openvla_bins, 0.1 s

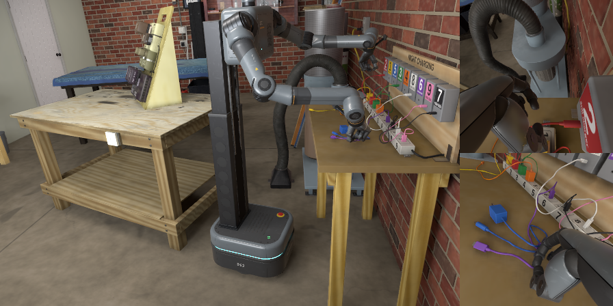R 530 -50 1431, -13 77 62, 88 -20 44, 0, tips 18 45 108, 25 57 109, 6 45 64, -14 43 56. L 836 -480 1938, 40 90 16, 28 5 -96, 12, tips 17 -27 108, 26 -66 109, 6 -44 75, -13 -40 67. Base. Camera 1438, -8 -92 -39

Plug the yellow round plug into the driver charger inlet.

128 128 128 128 128 128 1 128 128 128 128 128 128 128 128 128 128 128 128 120 127 129 128 133 134 20 127 131 129 128 126 129 128 128 129 128 128 129 128 128 128
